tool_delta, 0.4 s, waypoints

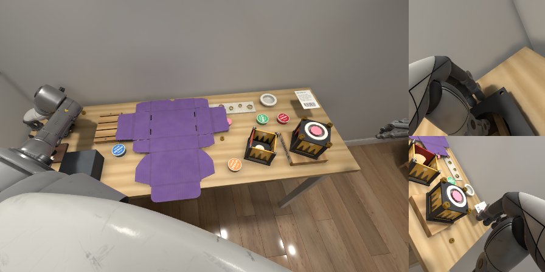R 557 465 263, 16 97 20, -53 -9 85, 104, tips 9 -10 133, 25 112 135, 7 113 135, -11 113 131. L -705 688 508, -14 99 -1, 98 14 11, 30, tips 15 -28 134, 26 -74 136, 7 -73 136, -11 -43 71. Base. Head 24 56. Camera 1511, 0 83 56, 100 0 0

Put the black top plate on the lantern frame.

R500500500500500501500i500500500r500500500 L498499500500500500501t500500500i500500500m500500500r500500500 B500500500 E499500
